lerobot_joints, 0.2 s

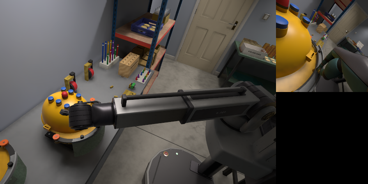R joints -37 88 229 -33 -112 121, 626 308 196, 1 -6 -100, 0 -100 6, 0, tips 16 42 122, 17 55 121, 6 36 82, -8 30 73, -18 31 65. Torso joints 689. Base. Camera 395 671 782, 18 -74 -65, -91 -37 18
{"j1.pos": -37.3, "j2.pos": 88.4, "j3.pos": 228.8, "j4.pos": -33.5, "j5.pos": -111.7, "j6.pos": 121.5, "grip.pos": 0, "thumb_x.pos": 15.8, "thumb_y.pos": 42.5, "thumb_z.pos": 122.2, "index_x.pos": 17.2, "index_y.pos": 55.2, "index_z.pos": 120.8, "middle_x.pos": 6.2, "middle_y.pos": 35.6, "middle_z.pos": 81.7, "ring_x.pos": -8.2, "ring_y.pos": 29.9, "ring_z.pos": 73.2, "little_x.pos": -17.5, "little_y.pos": 31.3, "little_z.pos": 65.4, "t1.pos": 689.1, "forward.pos": 0.0, "left.pos": 0.0, "turn_left.pos": 0.0}

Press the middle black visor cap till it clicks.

{"j1.pos": -37.7, "j2.pos": 86.9, "j3.pos": 233.2, "j4.pos": -34.2, "j5.pos": -111.4, "j6.pos": 122.1, "grip.pos": 0, "thumb_x.pos": 16.0, "thumb_y.pos": 52.3, "thumb_z.pos": 118.9, "index_x.pos": 18.4, "index_y.pos": 47.6, "index_z.pos": 118.4, "middle_x.pos": 6.3, "middle_y.pos": 34.6, "middle_z.pos": 81.5, "ring_x.pos": -8.4, "ring_y.pos": 29.6, "ring_z.pos": 72.1, "little_x.pos": -17.0, "little_y.pos": 31.9, "little_z.pos": 65.2, "t1.pos": 687.8, "forward.pos": -0.1, "left.pos": -0.2, "turn_left.pos": 0.0}
